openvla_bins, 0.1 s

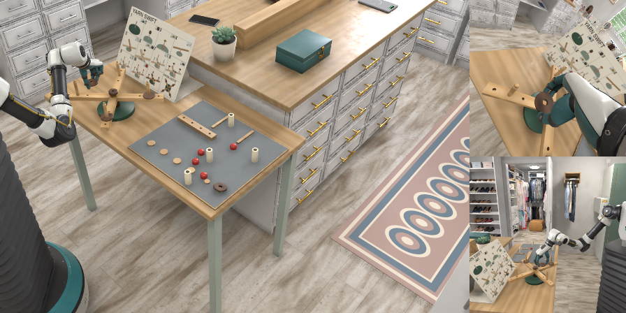R -585 -307 1957, -2 73 69, 20 -67 71, 45, tips 15 16 125, 24 76 126, 6 75 125, -10 43 56, -22 42 51. Base. Camera 2088, 2 -73 -69

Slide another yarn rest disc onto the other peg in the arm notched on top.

122 124 127 128 128 128 80 128 128 128 128 128 128 128 128 128 128 128 128 128 128 128 128 128 128
